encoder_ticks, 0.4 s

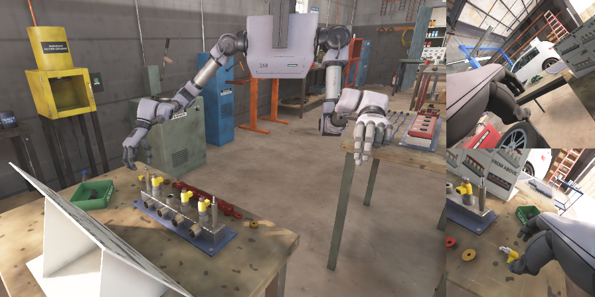R joints -6 44 104 30 -59 42, 482 -483 73, 8 19 -98, 91 -42 0, 54, tips 15 12 124, 24 81 125, 5 81 125, -11 40 66, -27 37 59. L joints 16 2 111 17 -53 -12, 632 231 225, 60 -14 -79, -77 17 -62, 36, tips 15 -22 124, 23 -72 125, 5 -72 125, -11 -40 66, -27 -37 59. Torso joints 527. Base. Camera 1263 51 495, -89 -24 -38, -24 97 -3
1985,2551,3236,2392,1379,2528,54,15,12,124,24,81,125,5,81,125,-11,40,66,-27,37,59,2227,2066,3313,2236,1444,1910,36,15,-22,124,23,-72,125,5,-72,125,-11,-40,66,-27,-37,59,527,0,0,2048

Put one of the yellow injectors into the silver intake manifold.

1988,2523,3210,2373,1394,2513,54,15,12,124,24,81,125,5,81,125,-11,40,66,-27,37,59,2227,2067,3313,2237,1444,1910,35,15,-22,124,23,-72,125,5,-72,125,-12,-41,65,-27,-37,59,527,0,0,2048
